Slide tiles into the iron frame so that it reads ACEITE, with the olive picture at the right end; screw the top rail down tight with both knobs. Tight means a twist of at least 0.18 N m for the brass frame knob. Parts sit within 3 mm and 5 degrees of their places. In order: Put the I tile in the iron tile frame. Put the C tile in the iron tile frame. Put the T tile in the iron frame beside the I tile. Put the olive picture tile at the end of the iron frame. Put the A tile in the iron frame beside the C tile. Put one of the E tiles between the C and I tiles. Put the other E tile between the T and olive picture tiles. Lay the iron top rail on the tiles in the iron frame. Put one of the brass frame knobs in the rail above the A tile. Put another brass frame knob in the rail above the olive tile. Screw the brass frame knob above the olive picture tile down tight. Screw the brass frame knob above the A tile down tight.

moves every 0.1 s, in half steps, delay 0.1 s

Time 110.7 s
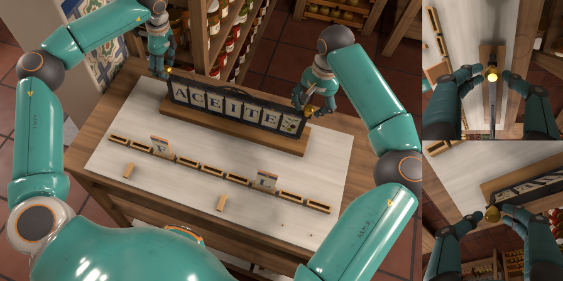C560 R560685387499600500415500553033t500474645i512524647m488525647e578636316 L459683425500600500531500595032t500525646i512476647m488476647e403633377

R500502500501392498500 L500502500500394500500
R499500502500392500500 L500500500500394500500
R501500503500400500500e496500503 L500500500500400500500e498488499
R500500500500436500500 L498500499500438500500
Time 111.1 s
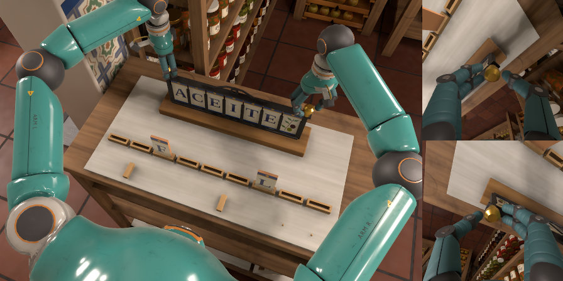C560 R560685387500600500403500477033t500474645i512524647m488525647e578638316 L459684425499600500455500589032t500525646i512476647m488476647e404632377

L498498499500478500500
R500500500
hold
Rt500503501i500496500m500495500 Lt500495500i500505500m500505500
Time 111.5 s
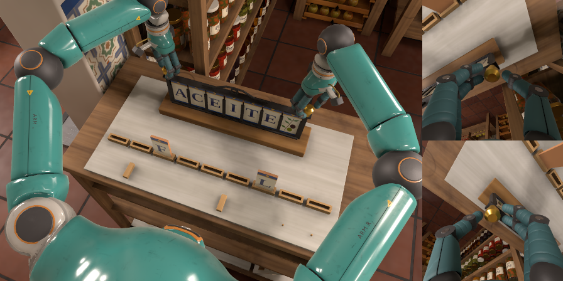C560 R560685387500600500409500459033t500474645i512524647m488525647e578637316 L459684425499600500439500580032t500525646i512476647m488476647e403631377

Rt500504501i500495500 Lt500494500i500506500
R500500500500502500500t500504500i500495500m500494500 L500500500500502500500m500505500
Rt500506500i500495500m500494500 Lt500494500i500506500m500506500
R500500500500504500500t500506500i500495500m500494500 L500500500500504500500t500499500i500506500m500501500
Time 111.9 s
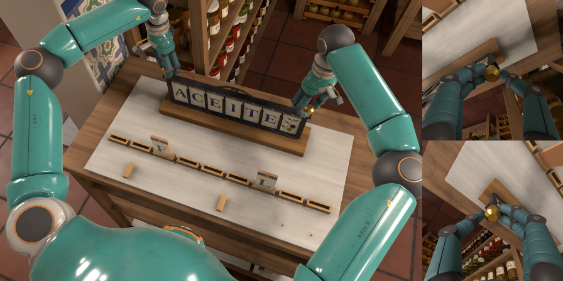C560 R560685387500600500408500460024t500478646i512519647m488519647e578637316 L459683425499600500440500580022t500520646i512481647m488481647e403631377

Rt500501500i500495500m500494500 Li500506499
R499500497500506500500t500502499i500499500m500498499 L500500500500506500500t500493497i500504498m500505498
R499500497500516500500t500512495i500493497m500492496 L500500500500516500500t500482493i500510495m500513495
R500500500500532500500t500522491i500487495m500486494 L500500500500532500500t500479491i500513494m500516494
